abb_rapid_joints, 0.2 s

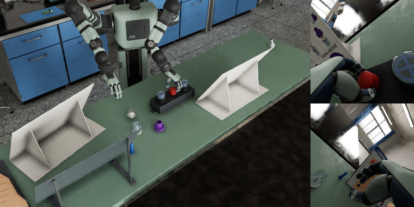R joints 140 29 20 102 10 14 -33, 635 -218 187, 35 6 -94, 92 16 35, 27, tips 12 20 104, 20 59 106, 5 59 105, -8 34 55. L joints 129 -9 39 97 62 -14 57, 514 101 82, 0 -4 -100, -59 -81 3, 34, tips 13 -17 104, 20 -64 105, 5 -63 105, -8 -34 55. Torso joints 670. Base. Camera 1836 -352 1097, -75 20 -62, 26 97 0
T_ROB_R: MoveAbsJ [140.3,29.3,20.0,102.2,9.6,14.3,-33.5], vmax, fine, tool0;
T_ROB_R: g_MoveTo 26.7;
T_ROB_R: Set_thumb [12.4,19.6,104.5];
T_ROB_R: Set_index [20.0,58.9,105.7];
T_ROB_R: Set_middle [5.4,58.9,105.4];
T_ROB_R: Set_ring [-8.3,34.0,55.1];
T_ROB_L: MoveAbsJ [128.6,-9.4,38.7,97.4,62.2,-14.1,57.2], vmax, fine, tool0;
T_ROB_L: g_MoveTo 34.2;
T_ROB_L: Set_thumb [12.8,-16.6,104.4];
T_ROB_L: Set_index [20.0,-63.6,105.3];
T_ROB_L: Set_middle [4.7,-63.3,105.1];
T_ROB_L: Set_ring [-8.3,-33.9,55.1];
Set_torso [669.9];
Set_base [0.0,0.0,0.0];

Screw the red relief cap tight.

T_ROB_R: MoveAbsJ [140.3,29.3,20.0,102.1,9.6,14.3,-33.5], vmax, fine, tool0;
T_ROB_R: g_MoveTo 27.3;
T_ROB_R: Set_thumb [12.0,19.0,104.5];
T_ROB_R: Set_index [20.1,59.0,105.7];
T_ROB_R: Set_middle [5.4,58.7,105.4];
T_ROB_R: Set_ring [-8.4,34.2,54.5];
T_ROB_L: MoveAbsJ [132.5,-3.6,36.7,107.6,51.3,-0.1,41.7], vmax, fine, tool0;
T_ROB_L: g_MoveTo 18.1;
T_ROB_L: Set_thumb [13.7,-35.9,99.2];
T_ROB_L: Set_index [18.9,-52.6,103.0];
T_ROB_L: Set_middle [4.8,-53.5,102.1];
T_ROB_L: Set_ring [-8.3,-33.9,53.2];
